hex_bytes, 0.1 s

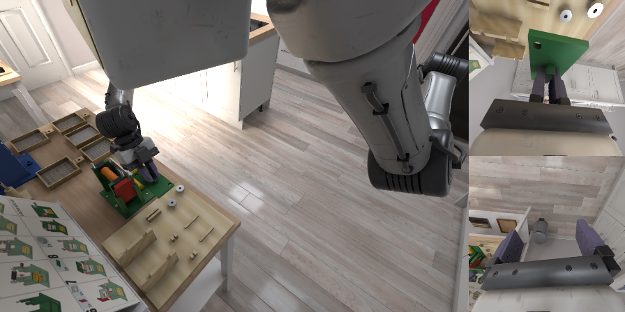R 476 407 518, -2 100 7, 91 5 -41, 94. L -228 526 425, 37 88 -29, 62 0 78, 11. Base. Camera 721, 2 72 69, 100 -3 0

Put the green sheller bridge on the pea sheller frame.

8008008008008008000008FF7C377E800800800FF3800800800
